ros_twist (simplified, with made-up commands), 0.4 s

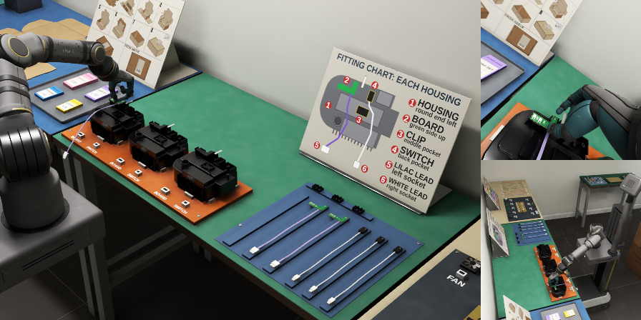R 542 344 95, -2 18 -98, 99 -12 -4, 12, tips 12 22 104, 13 56 105, 6 37 59. Base. Camera -485 -1240 1079, 58 61 -55, 72 -69 -1

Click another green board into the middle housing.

twist: {linear: {x: -0.001, y: 0.000, z: 0.068}, angular: {x: 0.00, y: 0.00, z: 0.00}}
gripper: {position: 0.022}
thumb: {thumb_x: 0.000, thumb_y: -0.016, thumb_z: 0.000}
index: {index_x: 0.001, index_y: 0.013, index_z: 0.000}
middle: {middle_x: 0.000, middle_y: -0.001, middle_z: 0.007}
cmd_vel: {linear: {x: 0.000, y: 0.000}, angular: {z: 0.000}}
